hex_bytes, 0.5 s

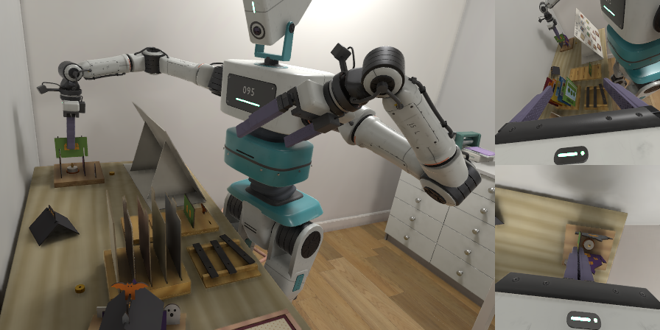R -590 439 1182, -6 100 -3, -45 0 89, 2. L 62 194 689, -60 61 52, 77 26 58, 128. Base. Camera 1398, 4 36 93, 99 -10 0

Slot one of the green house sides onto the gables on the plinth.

8047FD9DD800800800FFF800800800800800800000800800800
